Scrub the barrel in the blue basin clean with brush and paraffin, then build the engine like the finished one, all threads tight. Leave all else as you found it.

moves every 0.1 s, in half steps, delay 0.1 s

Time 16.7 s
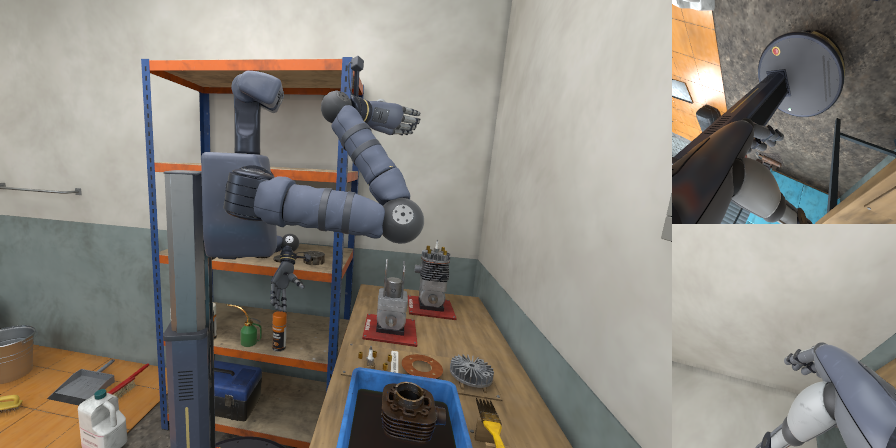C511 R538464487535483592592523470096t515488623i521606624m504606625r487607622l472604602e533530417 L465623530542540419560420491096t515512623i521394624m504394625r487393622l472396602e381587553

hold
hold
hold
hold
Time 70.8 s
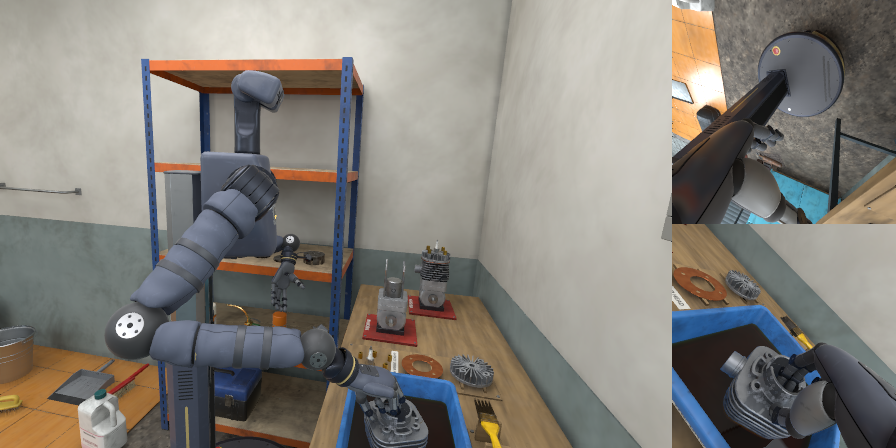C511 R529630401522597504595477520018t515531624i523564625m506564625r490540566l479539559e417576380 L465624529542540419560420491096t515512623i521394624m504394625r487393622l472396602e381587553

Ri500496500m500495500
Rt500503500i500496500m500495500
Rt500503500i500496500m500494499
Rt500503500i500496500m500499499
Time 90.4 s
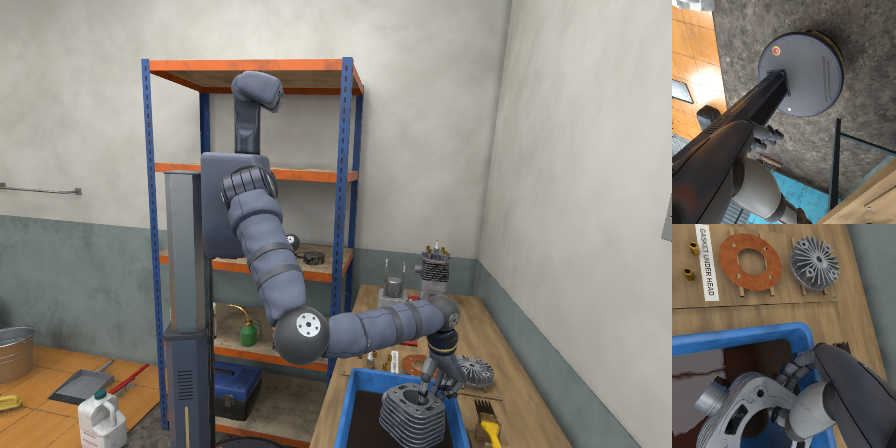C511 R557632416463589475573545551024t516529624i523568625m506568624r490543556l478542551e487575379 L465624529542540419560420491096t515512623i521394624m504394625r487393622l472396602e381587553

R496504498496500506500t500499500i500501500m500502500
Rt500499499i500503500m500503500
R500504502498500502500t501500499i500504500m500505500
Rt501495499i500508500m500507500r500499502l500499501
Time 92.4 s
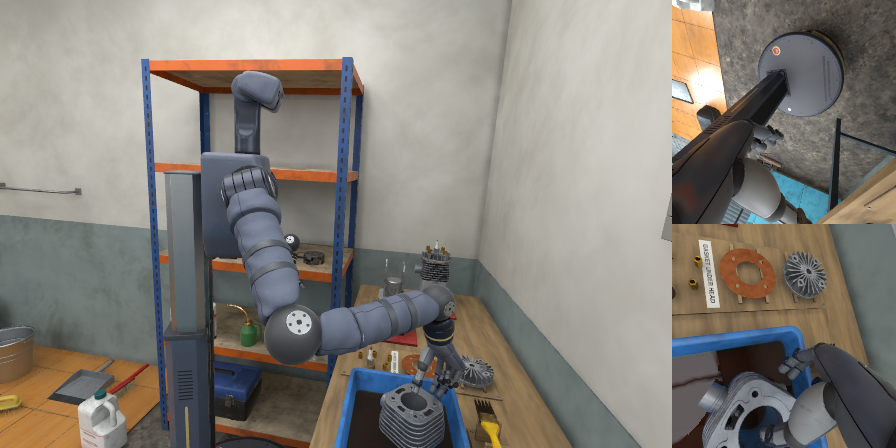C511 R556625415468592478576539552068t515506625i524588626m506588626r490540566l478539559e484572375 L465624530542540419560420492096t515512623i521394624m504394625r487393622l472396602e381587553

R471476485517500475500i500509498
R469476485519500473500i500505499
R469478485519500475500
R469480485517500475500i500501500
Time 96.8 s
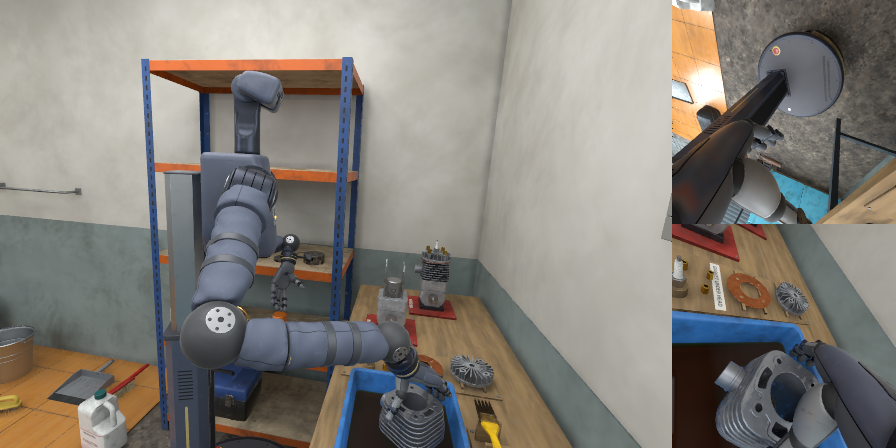C511 R546631409500600500579500561096t515473615i521618617m504619618r487619614l472616594e457567362 L465623530542540419560420491096t515512623i521394624m504394625r487393622l472396602e381587553

Rt500502501i500495504m500494504r500494504l500495504
Rt500503501i500495503m500494503r500494503l500494504
Rt500504502i500499500m500494503r500493503l500495504
R498502500t500505503m500494503r500494503l500495504
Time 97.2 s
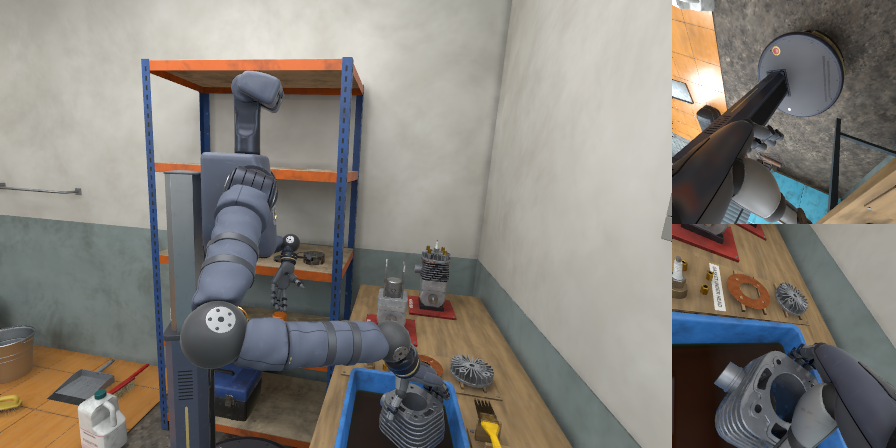C511 R547631409500600500579500561096t515477617i521614620m504612622r487612619l472608599e457567362 L465624530542540419560420492096t515512623i521394624m504394625r487393622l472396602e381587553

Rm500495502l500496503
Rt500504502m500499500r500501500l500495503
Rt500505502i500498501m500498500r500499500l501500500
Rt500521505i500489504m500493501r500496501l501500500
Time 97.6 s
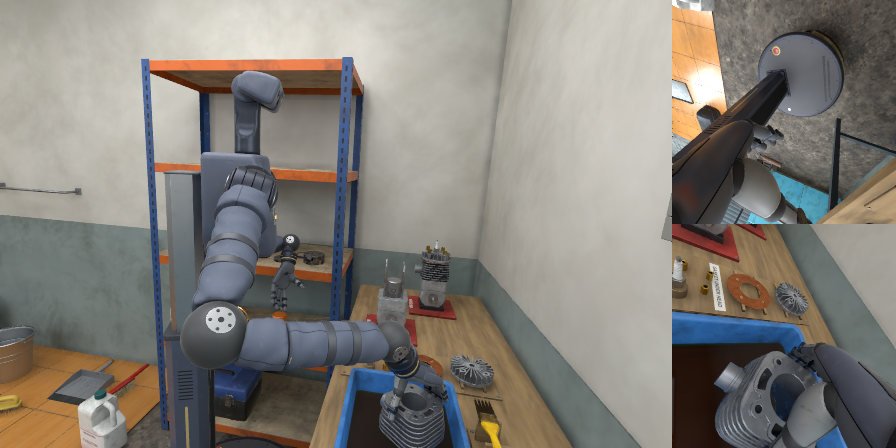C511 R547631409501600500579500561096t515481619i521614619m504609624r487609620l471605602e457567362 L465624530542540419560420491096t515512623i521394624m504394625r487393622l472396602e381587553

Rt501538505i500480506m500486502r500494502l501498501
Rt501548502i499475506m500482502r500492502l500496502
Rm500481502
Rm500480502r501491502l500497501
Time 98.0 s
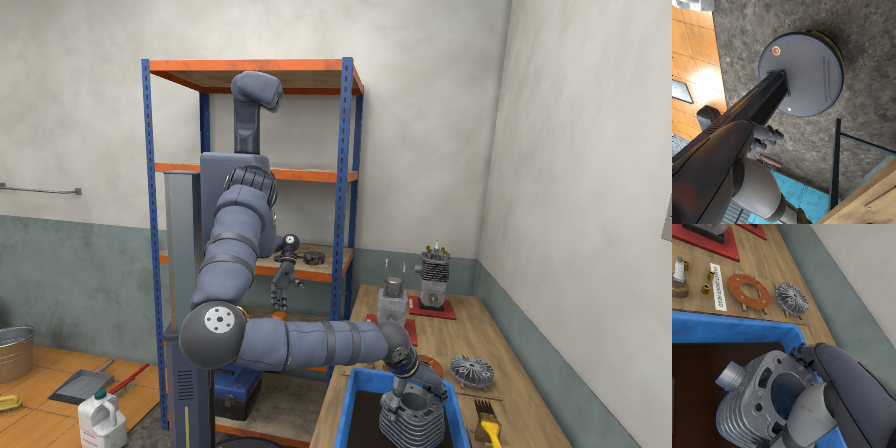C511 R546631409501600500579500561096t516487622i521611620m504610624r487610620l472605602e457566362 L465623529542540419560420491096t515512623i521394624m504394625r487393622l472396602e381587553

Rl500499501
Rt499544501
hold
Rm501479502l501496502
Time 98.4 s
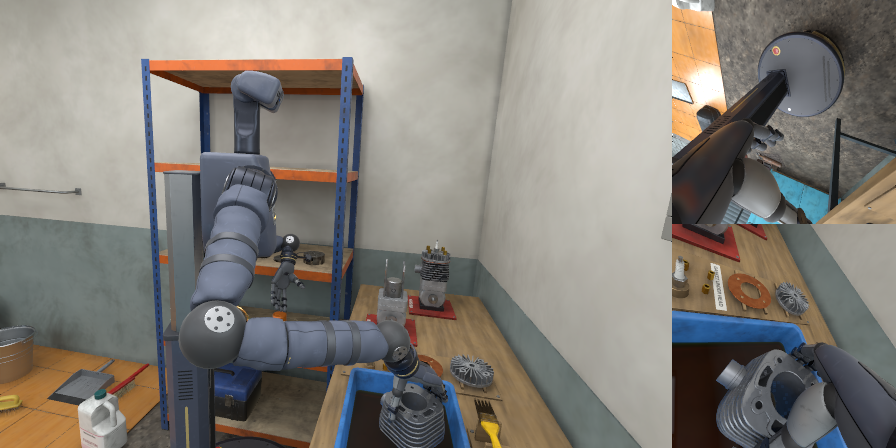C511 R546630409500600500579500561096t517488622i520612620m503611624r487611620l471605602e457566362 L465623529542540419560420491096t515512623i521394624m504394625r487393622l472396602e381587553

hold
R502496502t497542500i501475506m501478502
R502484502t496542500l501498501
R502472502
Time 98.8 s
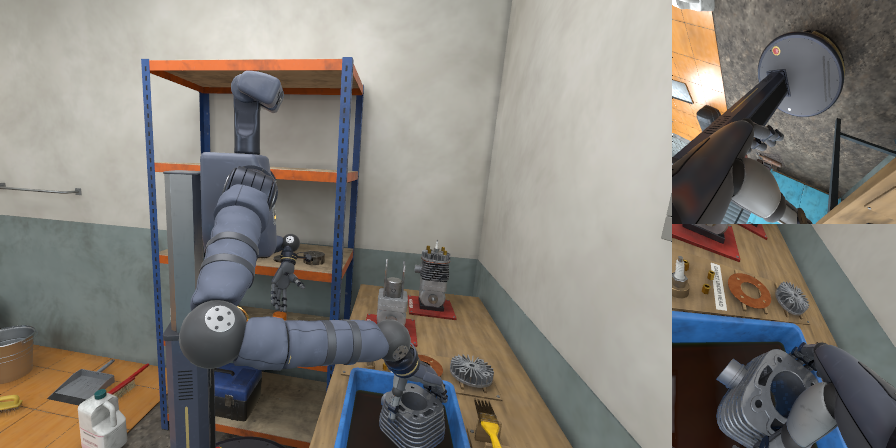C511 R546630409499600500579501561096t517489623i520613619m503612624r487611619l472604602e457566362 L465624529542540419560420491096t515512623i521394624m504394625r487393622l472396602e381587553

R502460504
R504460504t500545500m501481502r500492502l499500500
R500460504
hold
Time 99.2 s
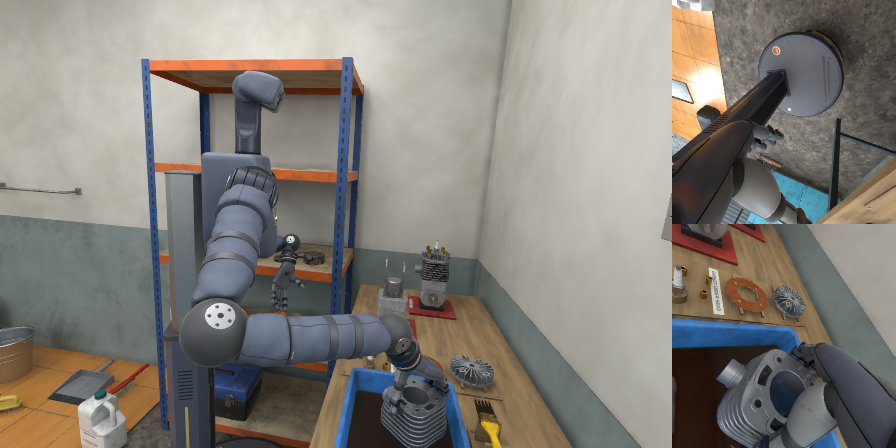C511 R546626409499600500579501561096t518489623i521613619m504612624r487612619l472605602e457564361 L465623529542541419560420491096t515512623i521394624m504394625r487393622l472396602e381587553

hold
R498462502
R498432502
R500414504
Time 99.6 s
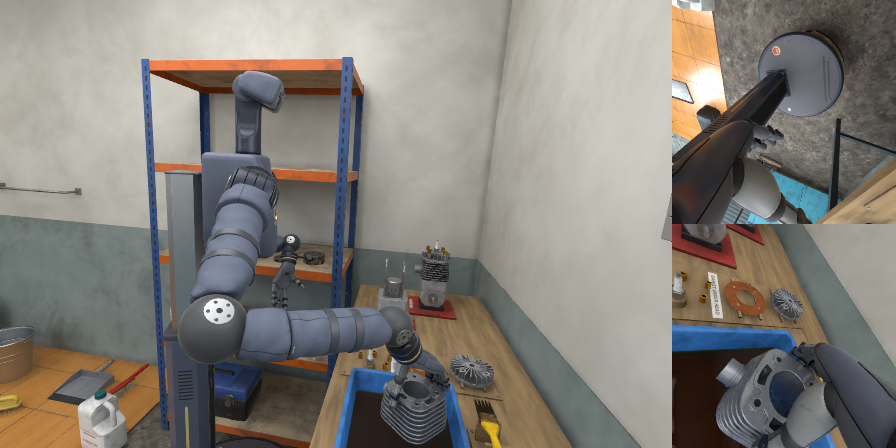C511 R547621409500600500579500561096t519490623i521614619m504612624r487612619l471605602e457562360 L466623529542541419560420491096t515512623i521394624m504394625r487393622l472396602e381587553

R498418508498500498500
R499422516498498498500
R501428524500494500500
R504434538500490500500e532486499
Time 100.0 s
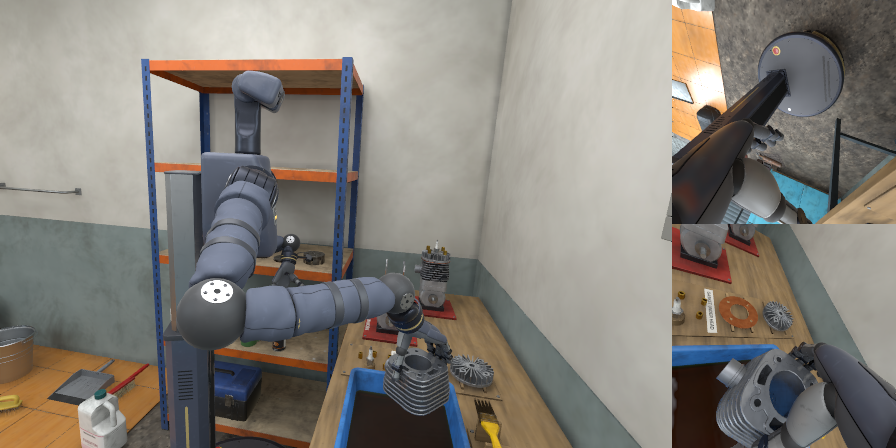C511 R547606411500600499579501562096t519490623i521614619m504612624r487612619l471605602e459555356 L465623529542541419560420491096t515512623i521394624m504394625r487393622l472396602e381587553

R506440552500488498500e540494504
R507448568500486498500
R509452578500482500500
R512450584502480500500
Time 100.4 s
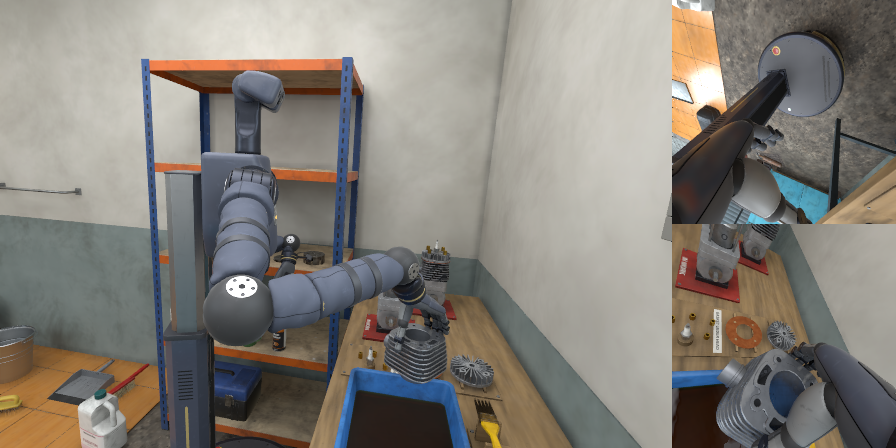C511 R548598421500600498573501568096t519490623i521614619m504612624r487612619l471605602e467553357 L465623529542541419560420491096t515512623i521394624m504394625r487393622l472396602e381587553

R512450586502480498500
R514448585502480498500
R516446585502480498500
R518446585502478496500
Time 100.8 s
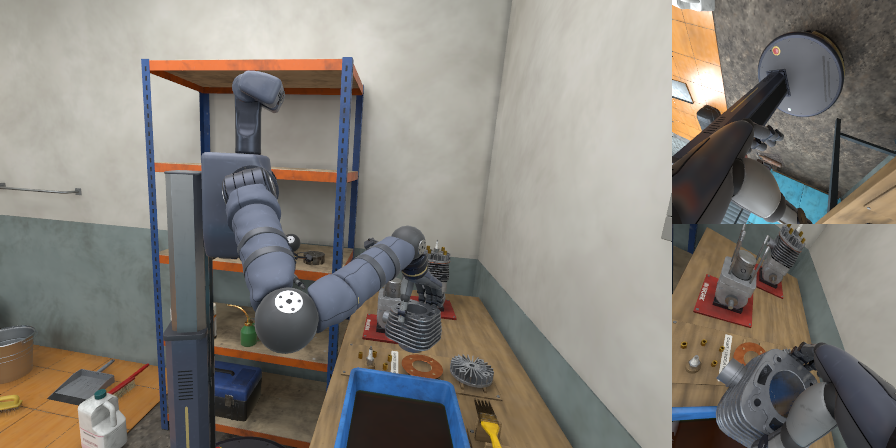C511 R551589441499600499560501580096t519490623i521614619m504612624r487612619l471605602e482561366 L465623529542541419560420491096t515512623i521394624m504394625r487393622l472396602e381587553

R520446585502478496500
R524446585502478498500
R526446583502476498500
R527446581502476498500
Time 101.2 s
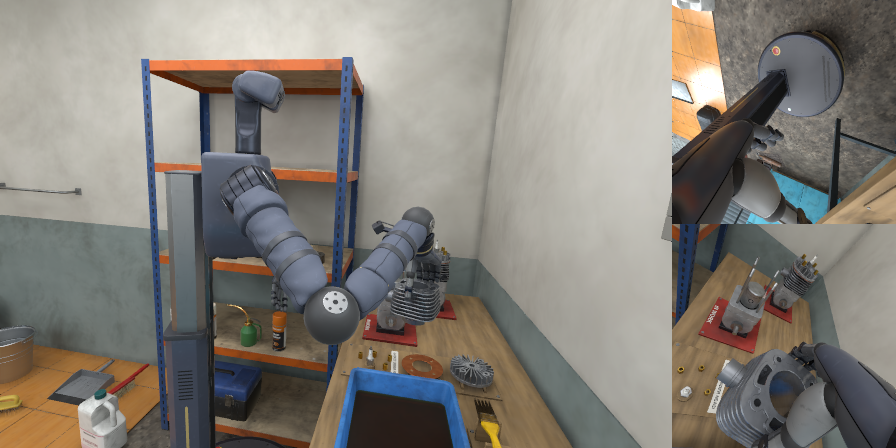C511 R556581459500600499545501589096t519490623i521614619m504612624r487612619l471605602e499565380 L465624529542541419560420491096t515512623i521394624m504394625r487393622l472396602e381587553

R529444581502476498500
R529444581502478498500
R527446581502480498500
R525448577502482496500
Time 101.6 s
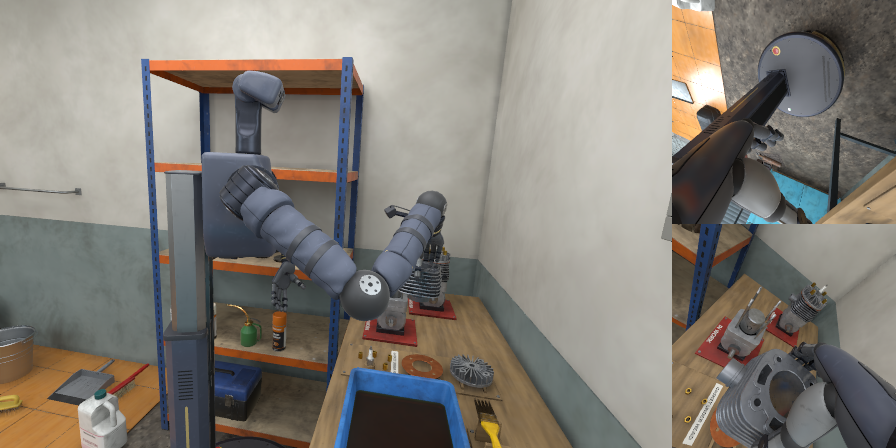C511 R563572477500600499529501596096t519490623i521614619m504612624r487612619l471605602e515563397 L466624529542541419560420491096t515512623i521394624m504394625r487393622l472396602e381587553

R523452573502484496500
R519456569500488498500
R517458567500492498500
R515460567502492498500
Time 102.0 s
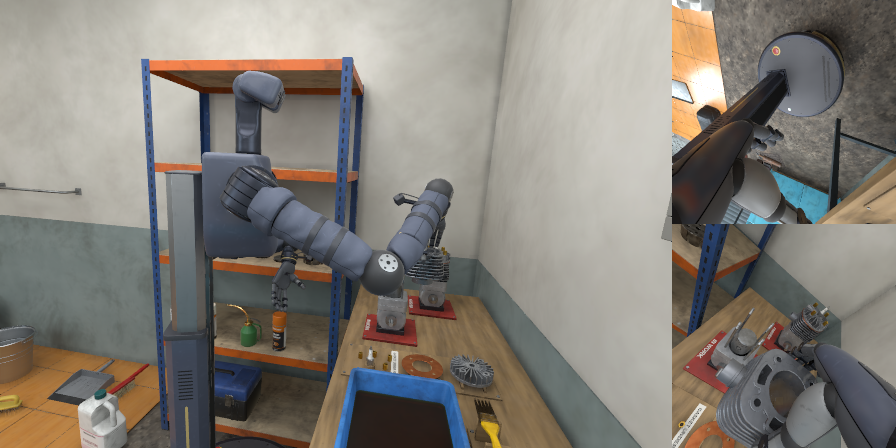C511 R569566493501600498518501598096t519490623i521614619m504612624r487612619l471605602e524557414 L466624530542541419560420491096t515512623i521394624m504394625r487393622l472396602e381587553

R513462564502494498500
R506470540502496498500
hold
hold
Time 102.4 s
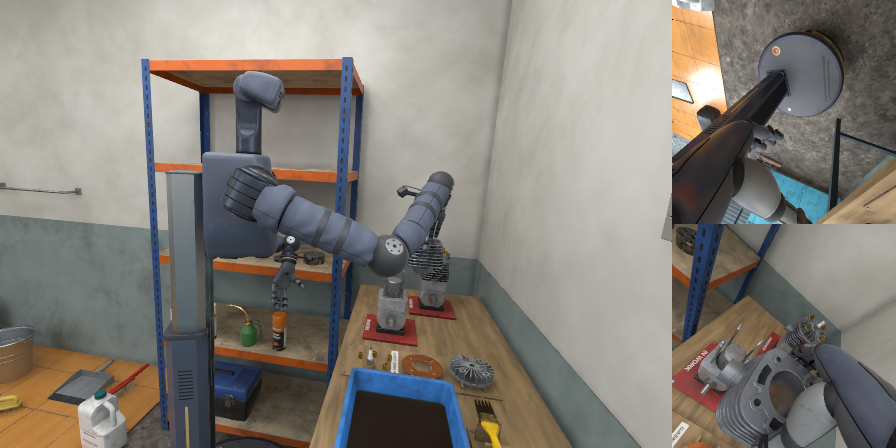C511 R572562505501600499514501599096t519490623i521614619m504612624r487612619l471605602e529551426 L466624530542540419560420492096t515512623i521394624m504394625r487393622l472396602e381587553

R496486494
R494486502
R483486525
R468484547500500500500i500474507r501493502l501500500
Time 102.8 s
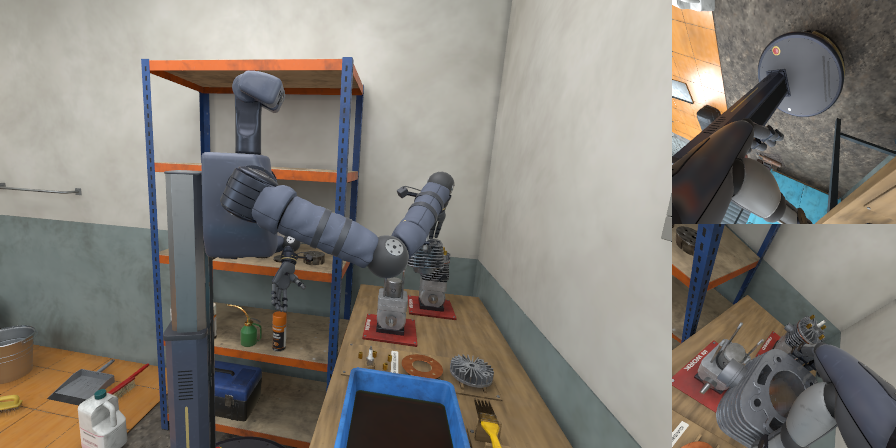C511 R572562505501600499514501599096t519490623i521614619m504612624r487612619l471605602e528551426 L466624529542541419560420491096t515512623i521394624m504394625r487393622l472396602e381587553

R461484560
R462484558
R462484556
R464484554502500500500
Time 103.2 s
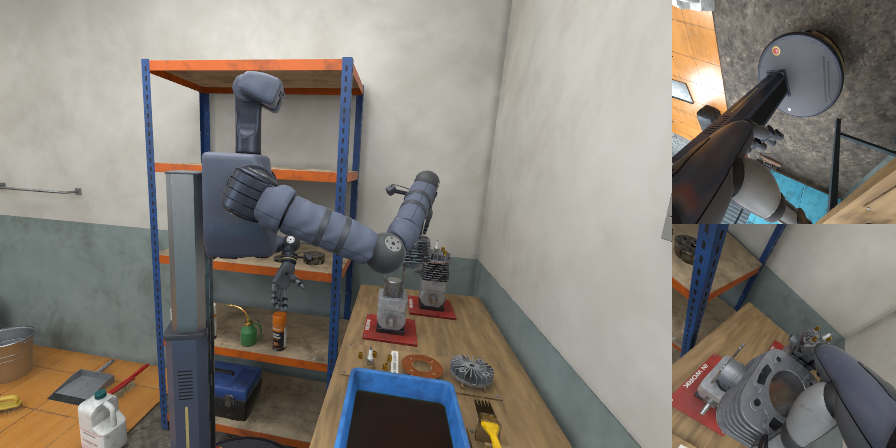C511 R565562517501600499514501599096t519490623i521614619m504612624r487612619l472605602e529552433 L465624530542540419560420492096t515512623i521394624m504394625r487393622l472396602e381587553

R464486554
R466488553
R470490547
R475496535
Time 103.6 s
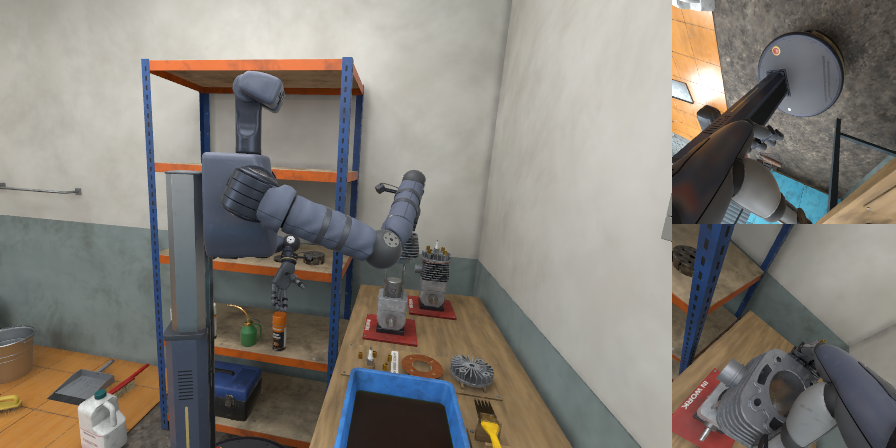C511 R558562529501600499514501599096t519490623i521614619m504612624r487612619l472605602e528551441 L466624530542540419560420492096t515512623i521394624m504394625r487393622l472396602e381587553

R485508517
R492516502
R496518496
R496516496
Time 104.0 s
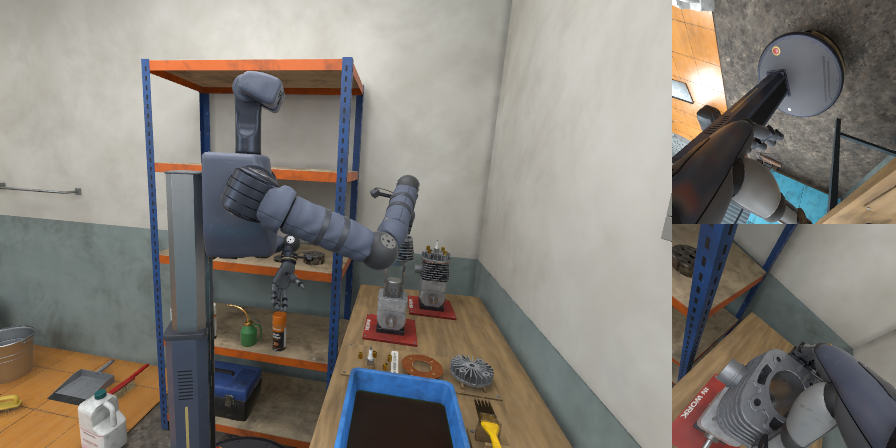C511 R556566533501600499514501599096t519490623i521614619m504612624r487612619l472605602e527553444 L465624530542540419560420492096t515512623i521394624m504394625r487393622l472396602e381587553

R496506498
R496492500500500500500
hold
hold
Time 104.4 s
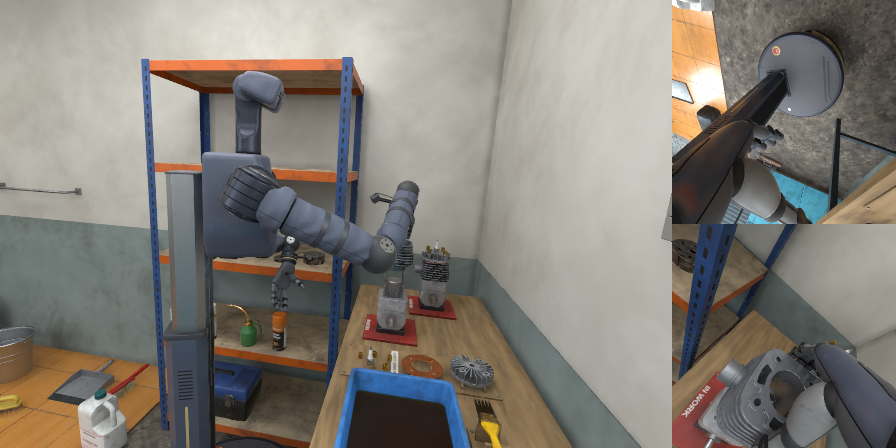C511 R556570533500600499514501599096t519490623i521614619m504612624r487612619l472605602e526556444 L465624530542540419560420492096t515512623i521394624m504394625r487393622l472396602e381587553

hold
hold
R494484496
R494482496
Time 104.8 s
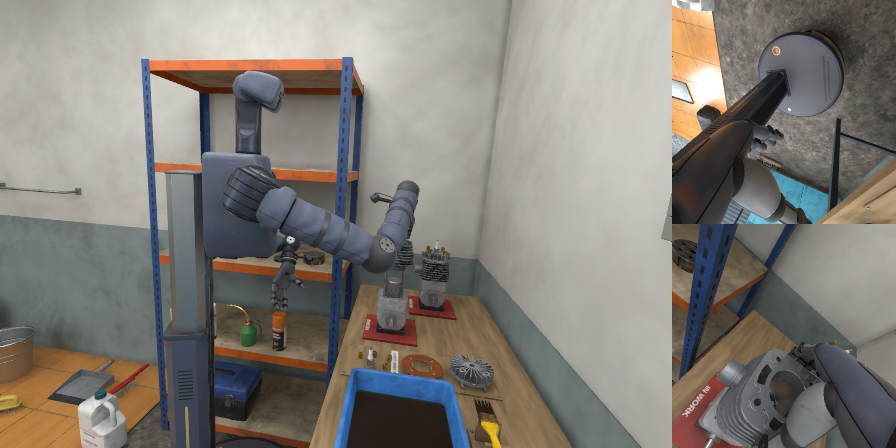C511 R556570533500600499514501599096t519490623i521614619m504612624r487612619l472605602e526556444 L466624530542540419560420492096t515512623i521394624m504394625r487393622l472396602e381587553

hold
hold
R496486498
hold
